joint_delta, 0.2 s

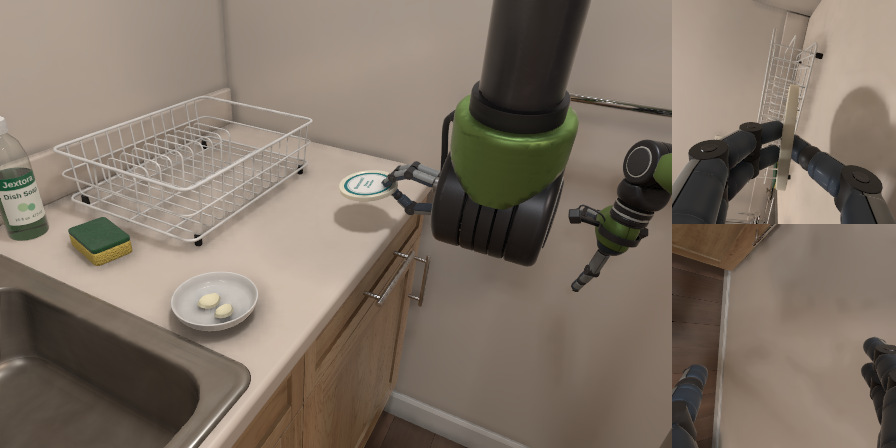R joints 12 -22 102 9 -80 13, 388 -274 121, 60 -17 -78, 66 -43 61, 126, tips 0 -75 146, 12 74 147, -12 74 147. L joints -46 3 76 -49 -76 102, 519 84 237, 75 66 -5, 4 -13 -99, 0, tips 0 7 145, 12 -8 147, -12 -9 146. Torso joints 814. Camera -201 451 623, 81 -29 -51, -31 -95 5

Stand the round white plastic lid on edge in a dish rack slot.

Rt500500500i500500500m500500500 L582519590553491480500t500488495i500511495m500509496
